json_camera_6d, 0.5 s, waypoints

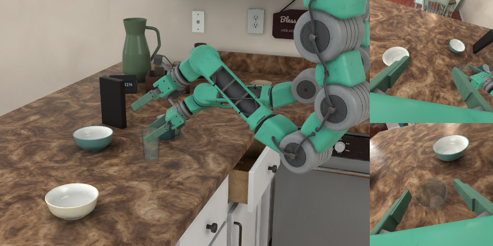R -127 36 1936, -82 54 21, 1 -34 94, 104. L -116 -67 1591, -70 44 56, 46 -30 83, 104. Base. Camera 798, -1 -94 -34
{"right": {"position": [-0.127, 0.036, 1.936], "rotation": [-0.576, -0.771, -0.270, 0.014, -0.340, 0.940], "gripper": 0.104}, "left": {"position": [-0.116, -0.067, 1.591], "rotation": [-0.537, -0.843, -0.009, 0.465, -0.305, 0.831], "gripper": 0.104}, "base": [0.000, 0.000, 0.000]}

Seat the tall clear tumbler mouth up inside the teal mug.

{"right": {"position": [-0.130, 0.038, 1.937], "rotation": [-0.576, -0.771, -0.270, 0.015, -0.341, 0.940], "gripper": 0.064}, "left": {"position": [-0.116, -0.067, 1.591], "rotation": [-0.537, -0.843, -0.008, 0.465, -0.304, 0.831], "gripper": 0.104}, "base": [0.000, 0.000, 0.000]}
